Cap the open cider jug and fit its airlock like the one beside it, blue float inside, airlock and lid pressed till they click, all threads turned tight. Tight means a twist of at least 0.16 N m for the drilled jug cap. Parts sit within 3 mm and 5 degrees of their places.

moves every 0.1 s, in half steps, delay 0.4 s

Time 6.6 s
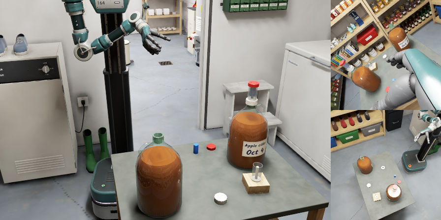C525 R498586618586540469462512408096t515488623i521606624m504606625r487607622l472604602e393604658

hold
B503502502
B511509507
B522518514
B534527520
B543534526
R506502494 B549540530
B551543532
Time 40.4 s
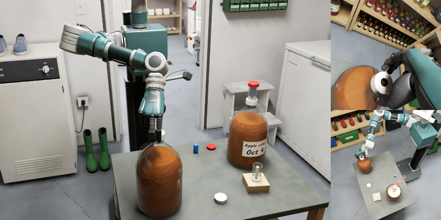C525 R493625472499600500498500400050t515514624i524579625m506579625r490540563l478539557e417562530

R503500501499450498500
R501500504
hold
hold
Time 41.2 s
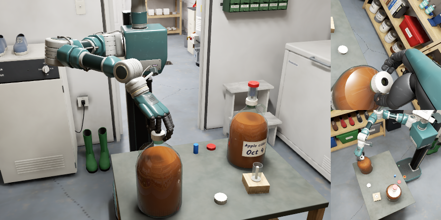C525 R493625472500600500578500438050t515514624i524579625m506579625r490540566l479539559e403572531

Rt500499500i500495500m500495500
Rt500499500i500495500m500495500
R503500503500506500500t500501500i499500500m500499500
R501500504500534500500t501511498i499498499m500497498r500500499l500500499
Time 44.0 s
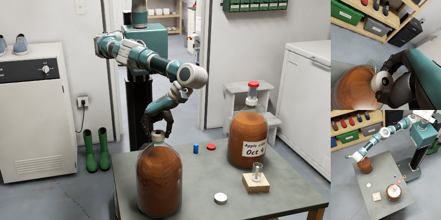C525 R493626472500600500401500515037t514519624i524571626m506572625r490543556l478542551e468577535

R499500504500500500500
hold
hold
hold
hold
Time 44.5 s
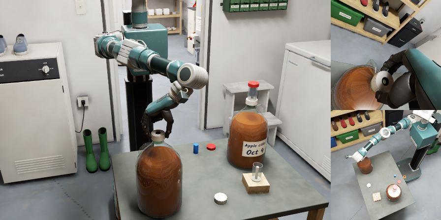C525 R493626472499600500401499515037t514519624i524571626m506572625r490543556l478542551e468577535

R497498503501500497500t503512498i499494499m500494499
R497498503501498497500t500499500i500499500m500499500
R496498501501482497500i500501500m500501500
R497498503502464499500t500499500i500502500m500502500
R497498503501452497500t500499500i500502500m500502500
R499498504501438497500t500498500i500503500m500503500e425468479
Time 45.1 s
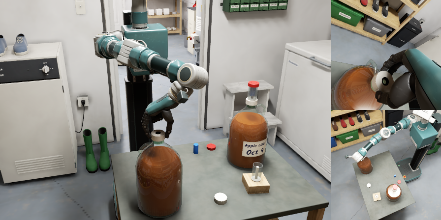C525 R493626472499600500401499515038t514519624i524572626m506572626r490543556l478542551e469577535

R501498502499416498500t500496500i500506500m500505500r500498504l500499503
R501498502500398500500r500499503
R501498502500388500500t501499500r500498507l501498506e393468490
R503500503500384500500t501501500r500500504l500499504
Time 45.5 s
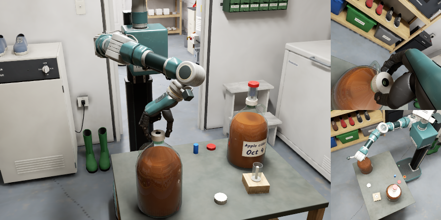C525 R492626472500600500400500491044t514516624i524574626m506574626r490543556l478542551e459571532

R503500503500384500500m501501500r500500503l500500503
R506500504500384500500r500500502l500500502
R506500504502382499500t500501500r500500502
R505500502501384497500r500500502
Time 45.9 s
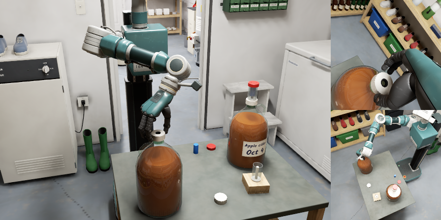C525 R492626472500600500430500429051t515513624i524579626m506579626r490541561l478540555e440563529

R503500503501392497500r500500502l501500501
R503500503499400498500
R504500505499406498500r500499501
R503500503499414498500l500499501
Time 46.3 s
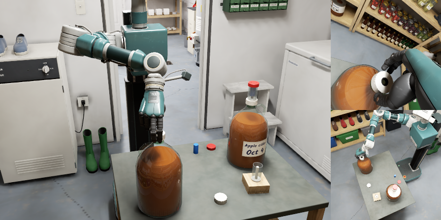C525 R493626472499600500503500400051t515514624i524579626m507580626r490541564l478540558e418562530

R503500503501444497500
R501500502500474500500
R501500504500494500500
hold
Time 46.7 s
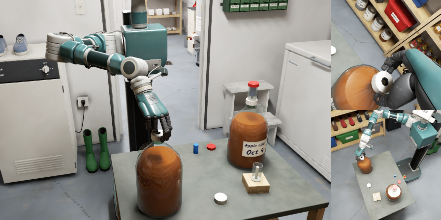C525 R493626473500600500566500425050t515514625i524579626m507580626r490541566l479540559e405569531

hold
Rt500505500i500495500m500494500
R503500503501502502500
Rt500505500i500494500m500494500
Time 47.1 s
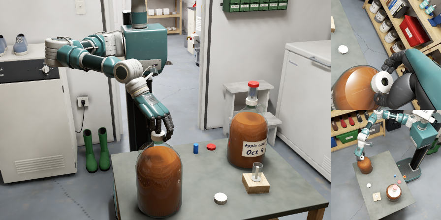C525 R493626472500600500578500438050t515514625i524579626m507580626r490540566l478539560e403573531

R503498503500500500500t500499500i500494500m500494500
Ri500494500m500494500
R501498502500506500500i500497500m500499500
R499500503500534500500t501514498i499495499m499495498r500500499l500501499
R499500503501564502500t502527494i498489497m499489495r500500497l501500497
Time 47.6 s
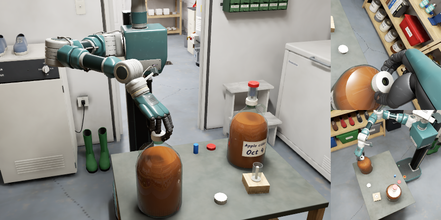C525 R493626473500600500578500437042t515517625i524574626m507574626r490540566l478539560e404573531

R499500503501588502500t503535489i498484495m499484493l501501497e528476497
R500498500498598501500t503532490i498483495m500483493r500500497
R500498500498606501500t503533490i498482495m500482494r500500497l501501498
R498498501498614501500l500500498
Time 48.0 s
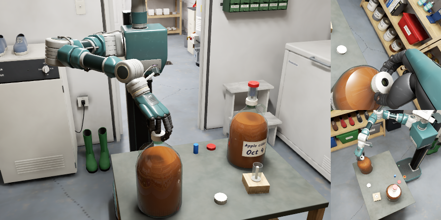C525 R493626472500600500573500431040t515517625i524571626m507572626r490540566l478539559e404571531

R498498501500618500500r500500497l500500498
R498498501500620500500
R496498501501618502500r500501497l500501498e618502497
R497498503499618503500
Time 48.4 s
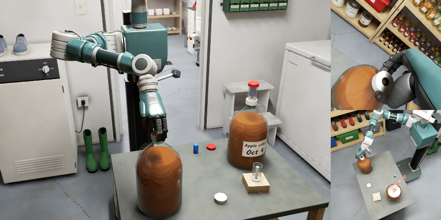C525 R493626472500600500518500402037t515519624i525571625m507572625r490540562l479540556e412566530

R497498503499616503500
R498498505500612500500r499501498l500501498
R498496505500596500500t508534490i497485496
R498496507501572502500
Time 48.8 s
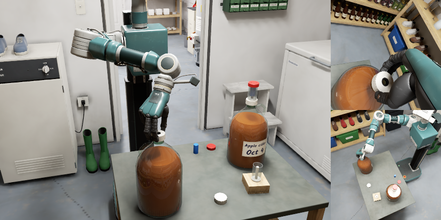C525 R493626472501600501441501419037t515518624i525570625m507571625r490540559l479540554e432565528

R499498509501552502500t513534490m498482493r500502499
R500498506499490498500t517534490m498481493
R499498504499472498500t520534490
R498496505t521533490i495485495
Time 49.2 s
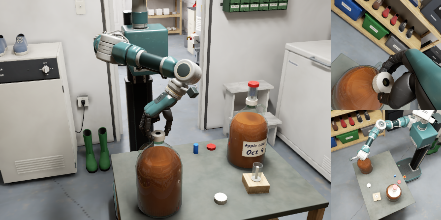C525 R493626472500600500402500481036t508519624i525568625m508572626r490542557l478542551e453571530

hold
hold
Rt512525494i497488497m499488496
Rt504507499i499496499m500496499
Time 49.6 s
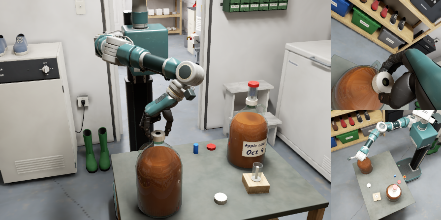C525 R492626472500600500401500487036t509519624i526568625m507571626r490543556l478542551e454572530

Rt500499500i500501500m500501500
R501494502t501499500i500502500m500501500
R501480504t502499500i500502500m500502500
R502464506499498498500t502499500i500502500m500502500
R509452507496488495500t502496500i500506500m500506500r500499502l500499501
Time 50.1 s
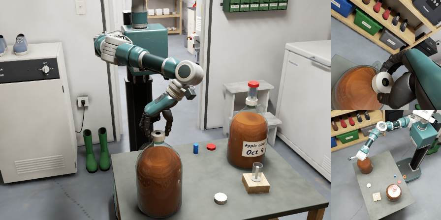C525 R492626472500600500401500486038t508518624i525569625m507571626r490543556l478542551e455572530

R517450513495476491500t503493500i499511500m500510499r500498504l501498503
R531456521492466490500t504493500i499511500m500510499r500497505l501498505
R539464527492462490500t503496500r500499506
R548472530492462488500t502499500m499502500
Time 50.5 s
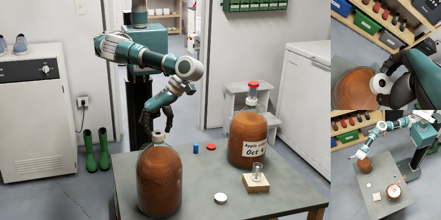C525 R493622472501600499401501485042t510516624i525572626m507574626r490543556l478542551e455570531

R552478529492462488500r500501503l500500502
R555484530492462488500r500500502
R555486530492462488500r500500502l500500502
R555488532492462488500i499500500
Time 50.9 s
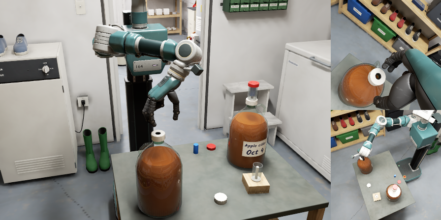C525 R499613475508600495407506463060t514509624i524584626m507585625r490541562l479539556e448562531

R555490532492462488500r500499501l500500502
R553492530492462488500r500499501
R553492530492462488500
R555494530492462488500l501500500
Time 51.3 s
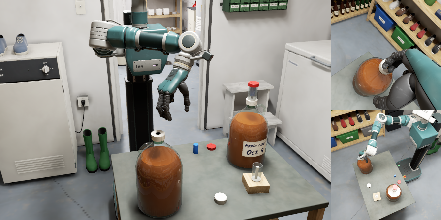C525 R510610481518598493421510440060t514509624i524584626m506584625r490541565l478539558e444559531

R555494530492464488500t501500500
R547494526494468489500
R539494522495472491500
R532494519495482493500
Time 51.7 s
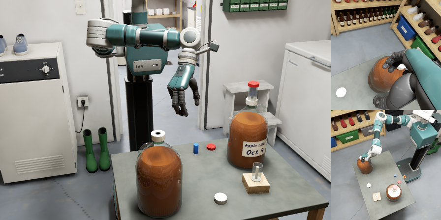C525 R521609487527596494440512421060t514509624i523584626m506584625r490540566l478539560e442557531

R527494516497490497500
R518496511499496498500
hold
hold
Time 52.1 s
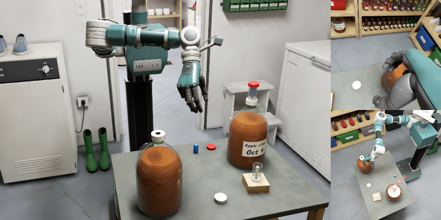C525 R530608491535594496459511409060t515509624i523584626m506584625r490540566l479539559e441558531

hold
hold
R501506504e502508499
R501516504e502518499
R501530502e502532499
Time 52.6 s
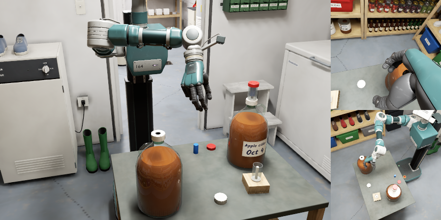C525 R533607492536593497462511408060t515509624i523584626m506584625r490540566l479539559e442558531

R501540502e502542499
R501552502e502550499
R501556504e501554497
R501552504e501552497
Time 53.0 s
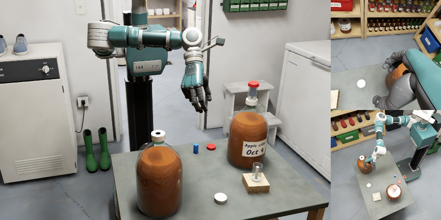C525 R533609493536593497462511408060t515509624i523584626m506584625r490540566l479539559e442559531

R501542502e502546499
R501540502e500544500
R501538502e502544499
R501542502e502544499
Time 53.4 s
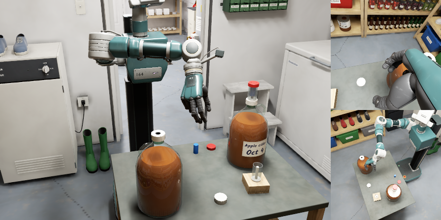C525 R533620493536593497462512408060t515509624i523584626m506584625r490540566l479539559e442568531

R501540502e502544499
R501540502e502542499
R501536504e502540499
R501536504e502540499
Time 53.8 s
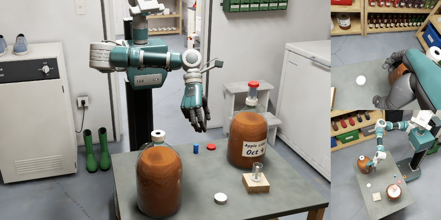C525 R533628493536593497462512408060t515509624i523584626m506584625r490540566l479539559e442577531

R501538504e502542499
R501540502e502542499
R501540502e503542501
R501542502e503544501
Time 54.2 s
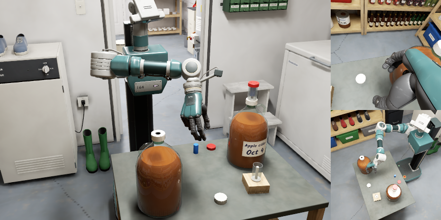C525 R533636493536593497462511408060t515509624i523584626m506584625r490540566l479539559e442585531

R501544502e502548499
R501542502e502546499
R501532502e503540501
R501518502e503528501
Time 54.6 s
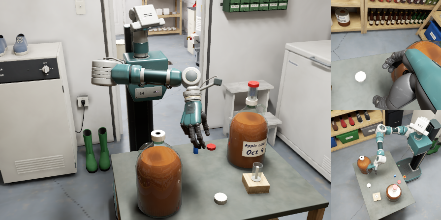C525 R533644493536593497462511408060t515509624i523584626m506584625r490540566l479539559e442593531

hold
R501498504
hold
hold
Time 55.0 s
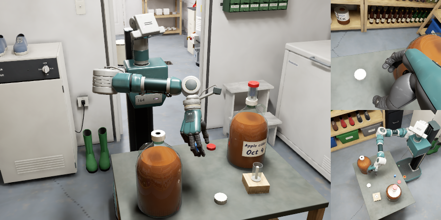C525 R533652492536593497462511408060t515509624i523584626m506584625r490540566l479539559e442601531

hold
R513506502499496496500t500504500i500499500m500499500
R530512502497492491500t500514499i500494499m500494499r500501498l500500499
R547520501495484485500t500506500i500498500m500497500r500501500l500499500
R556524502493480481500t500498500m500499500
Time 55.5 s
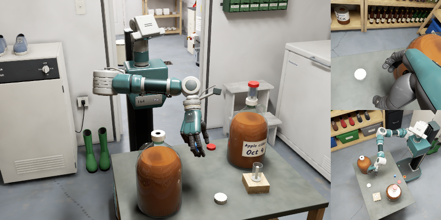C525 R533652493536593497462511408060t515509624i523584626m506584625r490540566l479539559e442603531

R561528500492476477500m500502500r500500501l500500501
R566528501491474474500
R568528500491472474500m500501500
R570528499493472473500
